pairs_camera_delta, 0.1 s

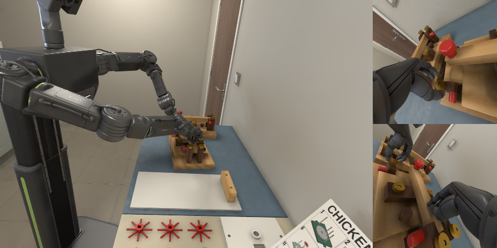R 33 86 1043, 7 79 61, 58 -53 62, 0, tips 14 38 98, 22 42 106, 4 31 100, -8 35 51, -18 34 46. L -53 24 1220, -9 91 41, -66 25 -71, 36, tips 13 -15 104, 20 -64 106, 5 -64 106, -8 -34 55, -18 -33 50. Base. Camera 1469, 10 -91 -41

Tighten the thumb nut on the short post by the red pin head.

R: position x=-2 y=+15 z=+6 rotation rx=-1.3 ry=-0.4 rz=+0.3 thumb thumb_x=-5 thumb_y=-4 thumb_z=+2 index index_x=-1 index_y=-3 index_z=-1 middle middle_x=-1 middle_y=+9 middle_z=+6 ring ring_x=+0 ring_y=+0 ring_z=-1 little little_x=+0 little_y=+0 little_z=+0 | L: position x=+1 y=+10 z=+5 rotation rx=-0.1 ry=+0.0 rz=+0.2 thumb thumb_x=+0 thumb_y=+0 thumb_z=+0 index index_x=+0 index_y=-1 index_z=+0 middle middle_x=+0 middle_y=+0 middle_z=+0 ring ring_x=+0 ring_y=+0 ring_z=-1 little little_x=+0 little_y=+0 little_z=+0 | base forward=+0 left=+0 turn_left=+0.0
